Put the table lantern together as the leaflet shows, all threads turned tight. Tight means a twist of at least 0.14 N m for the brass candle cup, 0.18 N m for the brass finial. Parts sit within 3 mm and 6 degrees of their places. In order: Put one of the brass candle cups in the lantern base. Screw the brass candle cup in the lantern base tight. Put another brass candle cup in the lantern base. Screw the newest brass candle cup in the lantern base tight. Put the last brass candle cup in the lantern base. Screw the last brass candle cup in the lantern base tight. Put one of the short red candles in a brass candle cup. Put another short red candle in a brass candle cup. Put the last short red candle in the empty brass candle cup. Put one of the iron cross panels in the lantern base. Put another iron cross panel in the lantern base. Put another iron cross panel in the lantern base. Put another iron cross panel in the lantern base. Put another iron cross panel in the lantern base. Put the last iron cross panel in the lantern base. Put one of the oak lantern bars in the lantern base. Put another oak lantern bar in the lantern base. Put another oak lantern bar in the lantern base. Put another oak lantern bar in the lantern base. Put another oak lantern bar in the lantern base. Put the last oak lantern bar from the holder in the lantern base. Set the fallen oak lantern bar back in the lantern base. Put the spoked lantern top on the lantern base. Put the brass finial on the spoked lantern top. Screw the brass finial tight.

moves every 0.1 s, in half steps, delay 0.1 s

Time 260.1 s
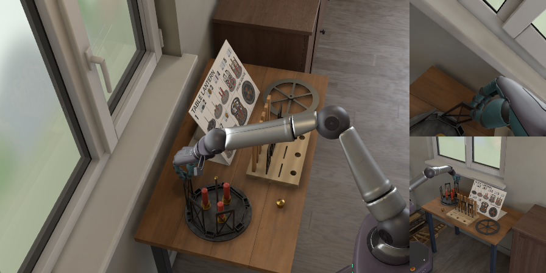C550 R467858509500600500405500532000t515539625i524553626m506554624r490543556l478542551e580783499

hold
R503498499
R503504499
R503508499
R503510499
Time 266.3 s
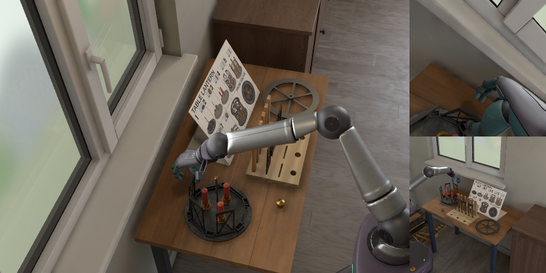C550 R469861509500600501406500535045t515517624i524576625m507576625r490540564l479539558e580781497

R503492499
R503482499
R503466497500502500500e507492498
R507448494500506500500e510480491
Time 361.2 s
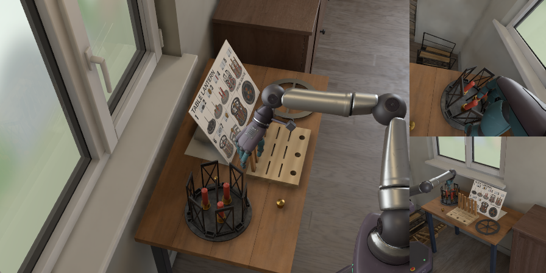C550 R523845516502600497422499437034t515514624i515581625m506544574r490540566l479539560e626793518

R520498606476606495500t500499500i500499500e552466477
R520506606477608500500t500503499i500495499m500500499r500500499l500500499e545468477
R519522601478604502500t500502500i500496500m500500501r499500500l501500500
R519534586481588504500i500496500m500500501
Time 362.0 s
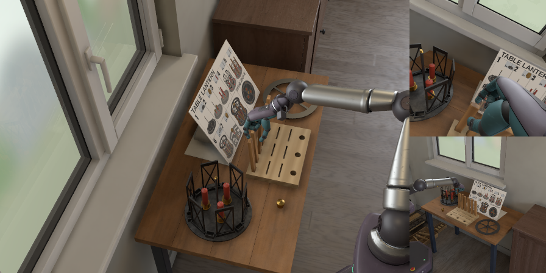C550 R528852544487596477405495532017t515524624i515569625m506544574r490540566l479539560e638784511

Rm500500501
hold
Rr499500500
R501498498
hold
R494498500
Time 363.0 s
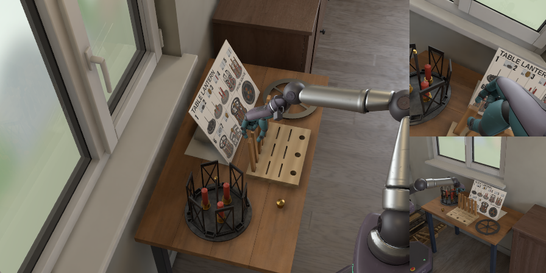C550 R525852545487596477406496534018t515524625i515570625m506543575r490540566l479539560e636784512

hold
R498496499502502501500
hold
R501498498
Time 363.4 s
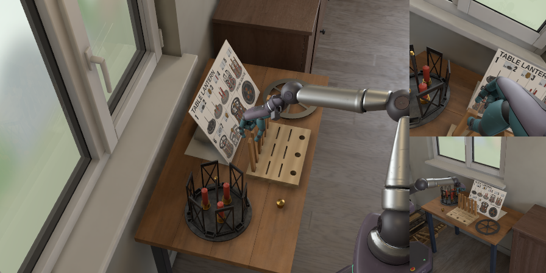C550 R523852545487596477406496535018t515524625i515570625m506543575r490540566l479539560e634784512

hold
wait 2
R503516497500498500500t500506500i500496500
R503532497
R503546497t500505500i500496500
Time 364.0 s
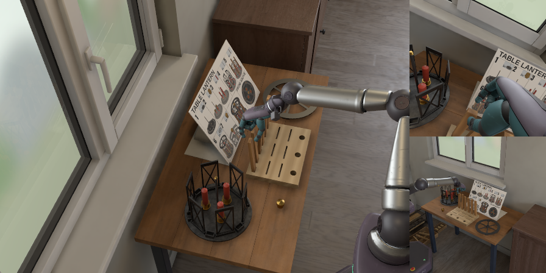C550 R523853545487597478406495535017t515525625i515569625m506543575r490540566l479539560e634784512

R503546499500498500500t500505500i500496500
R501532496t500504500i500496500
R501516496t500505500i500495500
Rt500505500i500495500
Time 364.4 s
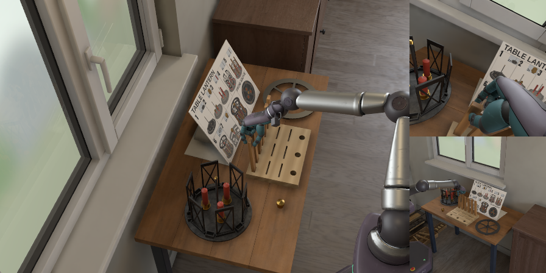C550 R524861545487596477406496534007t515532625i515564625m506543575r490540566l479539560e634787514

Rt499500500i501495500
R501498498t500499500i501495500
Ri501495500
Rt500506499i500497499m500500499
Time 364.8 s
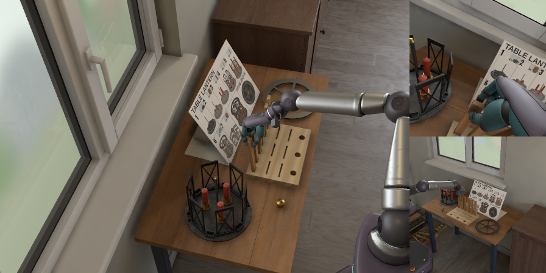C550 R524861545487597477406496534003t515533625i516559626m506543575r490540566l479539560e634788514

Rt501511497i501494497m500500497r500500498l500500498
R506498496t501515496i501491496r500500497l500500497
R508498495t501513496i501490496m500500497
R515498493m500500497r500500497l501501497
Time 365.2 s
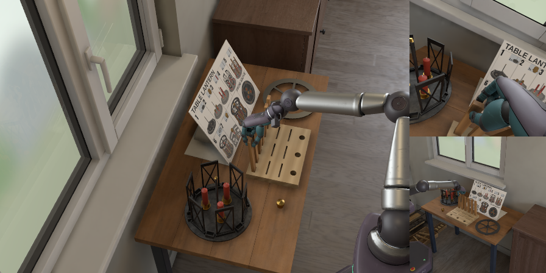C550 R524861545487597477406496534000t515535624i516558625m506544572r490540564l479539558e634788514

R520498493i502489496m500500497r500500497
R520498493m500500497l501501498
R515498493m500500497r500501497l500500498
hold
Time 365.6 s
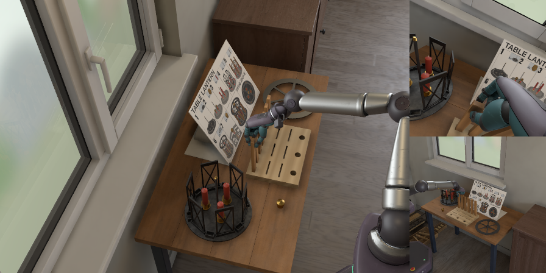C550 R527861544487597477406496534000t515536624i516558625m506544569r490540561l479540555e636787513

R505496498m500500497r500501497l500500498
R503492499
R501482498m500500497r500501498l500501498e503498499
R501458498e505488493
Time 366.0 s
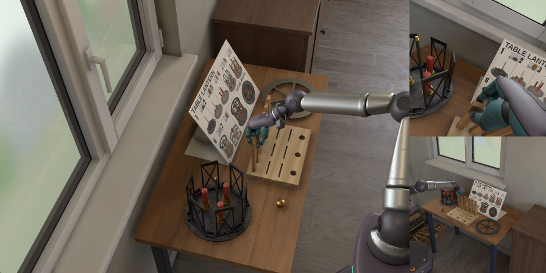C550 R528861544487597477406496534000t515536624i516557625m507544565r490541558l479540553e637786513

R501432498e506476485
R501406496m500501499r500501499l500501499e505464476
R500390496e502458471
R497382490500504500500e498450465
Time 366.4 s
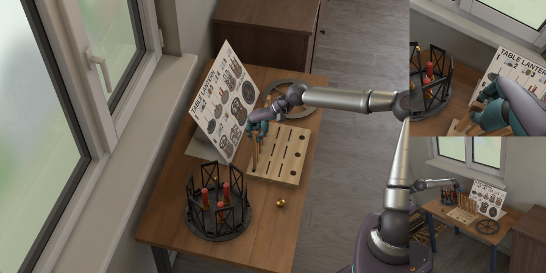C550 R528851544487597477406495534000t515536624i516557625m507544563r490542556l478541551e638783511

R493378480500512500500e494438455
R475378452500530500500
R458378424500548500500
R441380396500564500500
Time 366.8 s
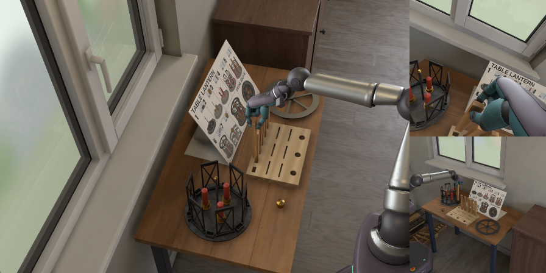C550 R526831541486597478409496540001t515536624i516557625m507545563r490542556l478542551e637772503

R433384383500574500500
R429396377500578500500
R430410375500578500500e419432341
R431436378500578500500e429466394
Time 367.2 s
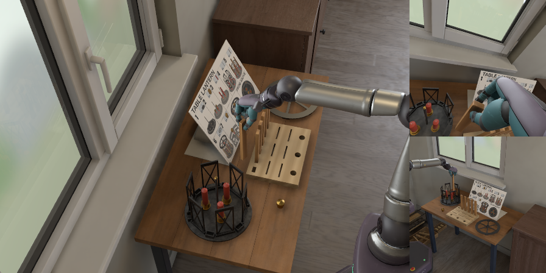C550 R514811523479597485433496574001t515536624i516557625m507545563r490542556l478542551e624749473

R433460383501578503500e431490446
R431480382501578503500e418506486
R428494381501578503500
R427518378502578501500
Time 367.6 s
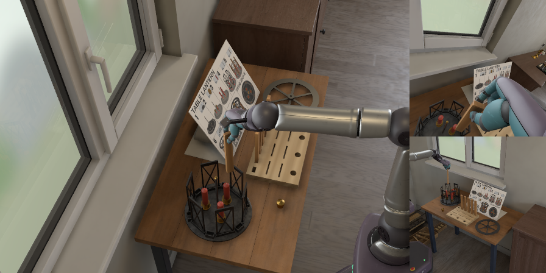C550 R502803502475597497473496596001t515536624i516557625m507545563r490542556l478542551e612745459

R428546381500578500500
R440578398500566500500
R455602421500550500500e377558496
R477614453500530500500e418548503
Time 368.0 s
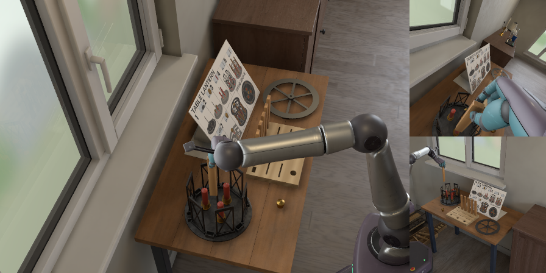C550 R489809482475597509518496598001t515536624i516557625m507545563r490542556l478542551e588752460

R491618477500514500500e445536509
R500618496e463528512
R502618501e467528513
R504616501e466530515
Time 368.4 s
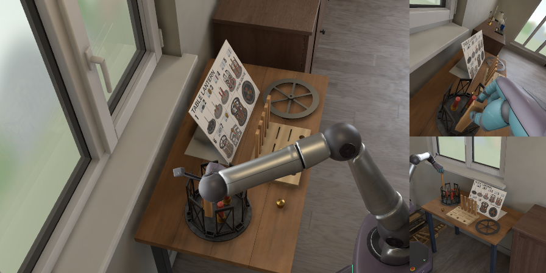C550 R486829476477596513532495595001t515536624i516557625m507545563r490542556l478542551e576759461

R504610500e465532512
R504586500e470526510
R502558501
R502528501
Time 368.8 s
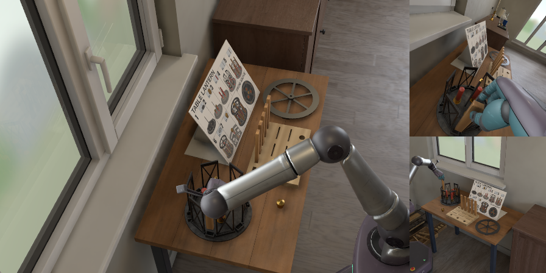C550 R486849477477597512531495595001t515536624i516557625m507545563r490542556l478542551e570764463

hold
hold
hold
R502498501
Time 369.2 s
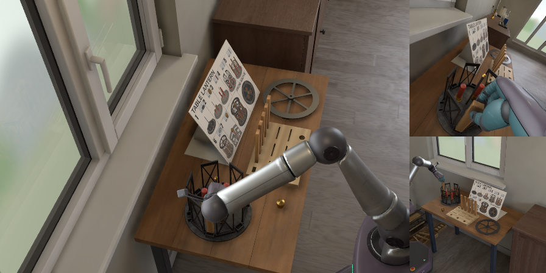C550 R486853476477596512531496595001t515536624i516557625m507545563r490542556l478542551e569765463

hold
hold
R501498503
hold
hold
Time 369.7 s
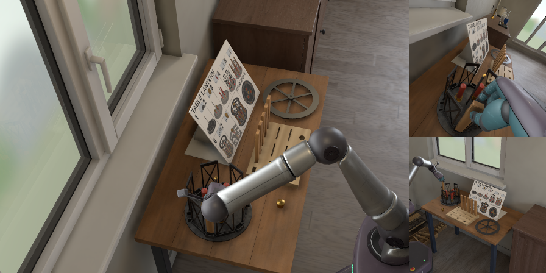C550 R486853477477597512531496595001t515536624i516557625m507545563r490542556l478542551e569765463

hold
hold
hold
R502504501500502500500
R502508501500504500500t502512496i501490497r499501500
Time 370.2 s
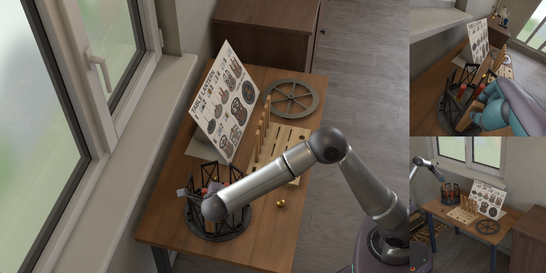C550 R486853477477597512531496595001t515536624i516557625m507545563r490542556l478542551e569765464

R502512501499506502500
R501514503499506502500
R501514503501506503500
R501512503502506501500
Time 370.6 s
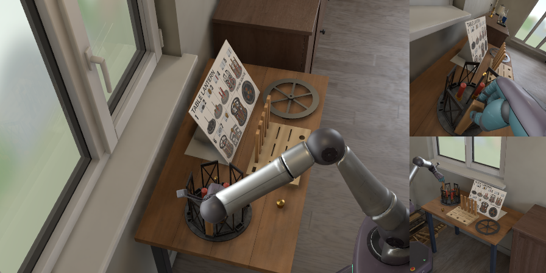C550 R486855477477596513534496594001t515536624i516558625m507545563r490543556l478542551e567767463

R502508501
hold
hold
hold
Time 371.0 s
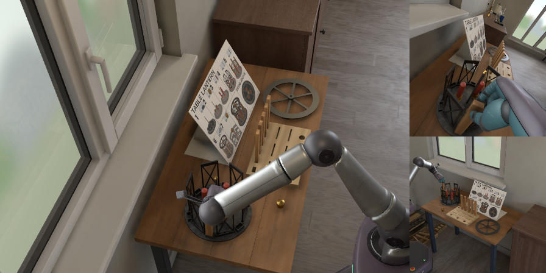C550 R486856477477596514536495593001t515536624i516558625m507545563r489543556l478542551e566768463

R503498503499498502500
R505498504499496502500
R504498506499494502500
R504498506500494500500
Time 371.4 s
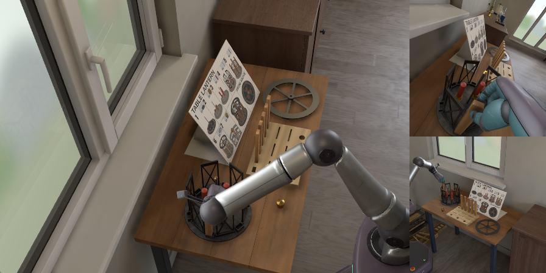C550 R486856477476596514535496594001t515536624i516558625m507545563r489543556l478542551e566767463

R503498508500494500500
hold
hold
hold
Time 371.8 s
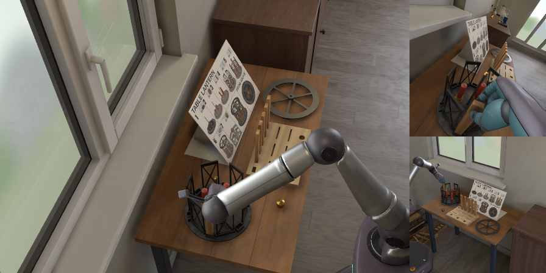C550 R486856478476596513532496595001t515536624i516558625m507545563r489543556l478542551e568767464

R502498501
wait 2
R504498501500498500500
hold
R503500503
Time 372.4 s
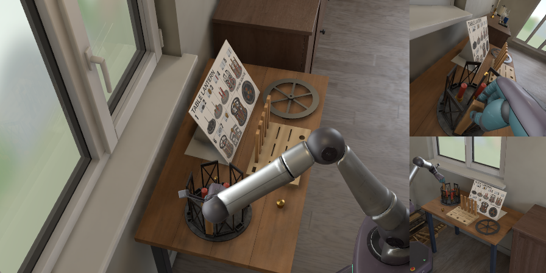C550 R486856478476596513532496595001t515536624i516558625m507545563r489543556l478542551e568766464

R501500503
hold
R501500503499498502500
R502504501
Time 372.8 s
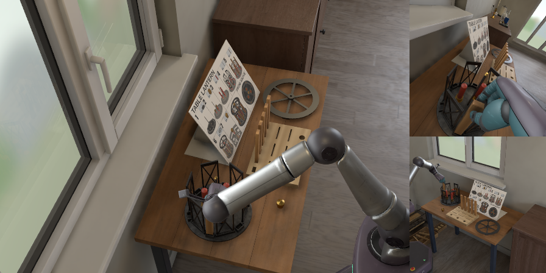C550 R486857479476596513531496595001t515536624i516558625m507545563r489543556l478542551e568766464

R502508501
R502508501
hold
hold
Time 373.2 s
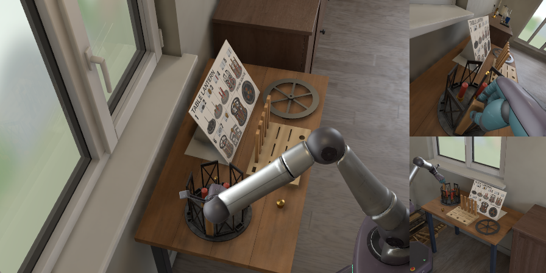C550 R486858479475596512531496595001t515536624i516558625m507545563r489543556l478542551e568767464

hold
R500508494
R499518487
R497520484
R501516487
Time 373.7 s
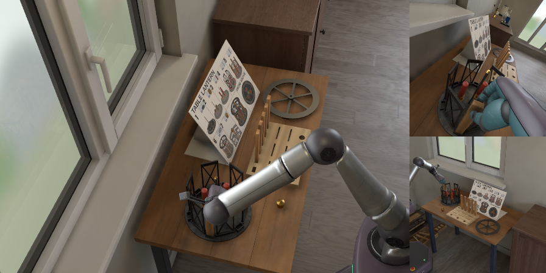C550 R486860478475596512530496595001t515536624i516558625m507545563r489543556l478542551e567767464

hold
hold
hold
hold
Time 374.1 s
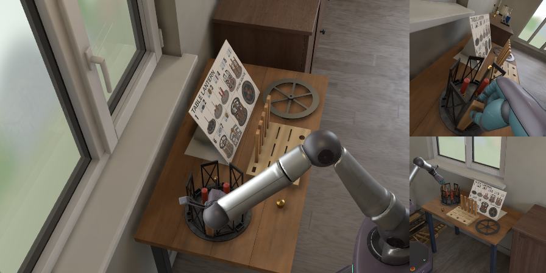C550 R486862476475596512530496595001t515536624i516558625m507545563r489543556l478542551e566768463

Rt501505498i501494498
Rt499500500i500499500
R500500500t500498500i500502500
Rt500497500i499505500
Rt500490500i499511500m500500502r500499502l500499501
Rt500489500i499510500m500500504r501497504l501498505
Rt500493500m500500505r500499505l501499504
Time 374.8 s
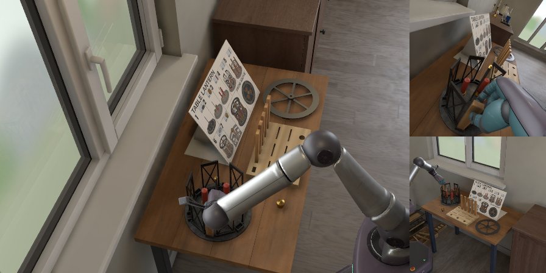C550 R486862476475596512530496595009t515531624i515564626m507545563r490543556l478542551e565768463

Ri500502500m500497506r500499503l501498504
Rm500498505r500500502l500499504
Rm500500505r500500502l500499504
R504496501r500500502
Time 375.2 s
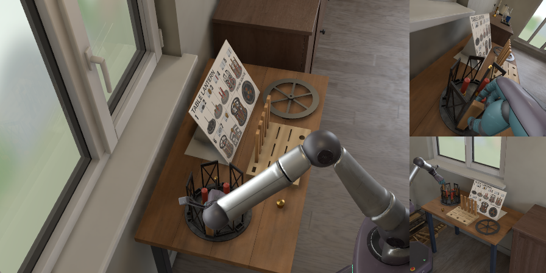C550 R486862476475596512530496595018t514524624i515570626m507542570r490541561l478539556e565768463

R504490501m500500502r500500502
R502470501m499500501r500500502l501500501e509494504
R502444501r500500502e519484501
R506420507500498500500e532472501
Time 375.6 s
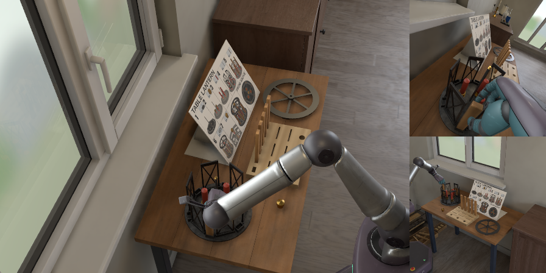C550 R486860476475596512530496595018t514524624i515570626m506543574r490541564l478539559e566768463

R513408518500492500500m500500501r500499501e547462501
R525418542500478500500r500499501e569452511
R543440574500460500500e597444522
R560464602500446500500e617442530
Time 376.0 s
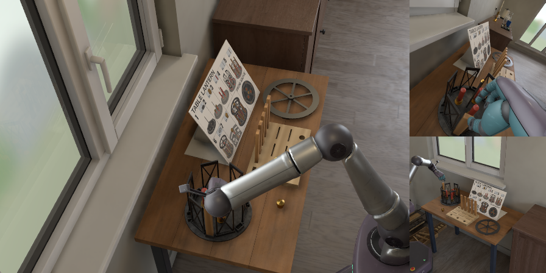C550 R487846479474596511526496597018t514524624i515570626m506543574r490540566l479539560e574761464

R570484619500436500500e626448529
R573494624500432500500e624458523
R574498626500430500500e613472524
R573498624500430500500e603486533
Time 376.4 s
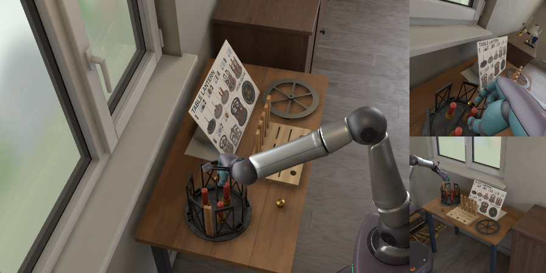C550 R498842498473596501490496599018t514524624i515570626m506543574r490540566l479539560e595752469

R570500621500432500500e596504556
R567500617502434501500e601528590
R565500617502436501500e617562626
R566496619502436501500e633602651
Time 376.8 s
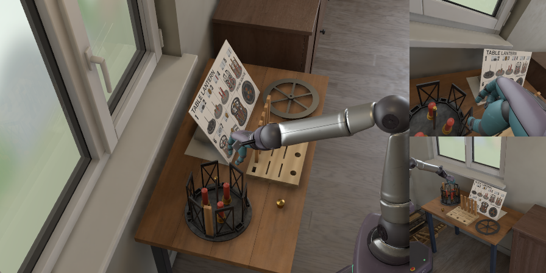C550 R510842518476596490451497587018t514524624i515570626m506543574r490540566l479539560e613752478

R569496622502434501500e640646660
R572504626501432503500e625676650
R572528621501434503500e593690627
R563552610501440503500
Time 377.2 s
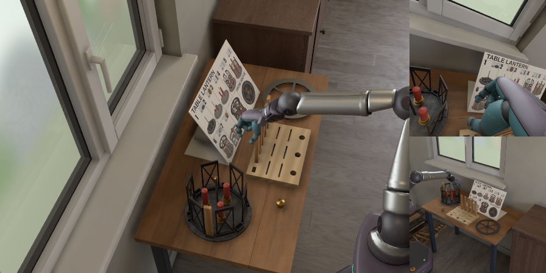C550 R521842539481596482421496562018t514524624i515570626m506543574r490540566l479539560e635774505

R547560578502454501500
R527548547502470501500
R513526518
R505510504
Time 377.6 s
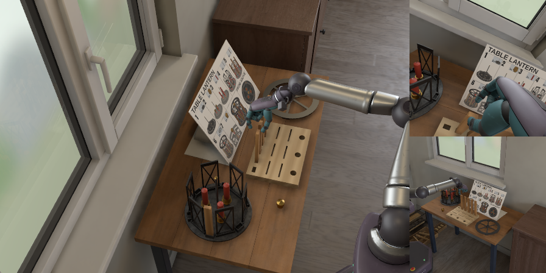C550 R530851555486596477407495536018t514524624i515570626m506543574r490540566l479539560e642799518

R503502499501498498500
hold
hold
hold
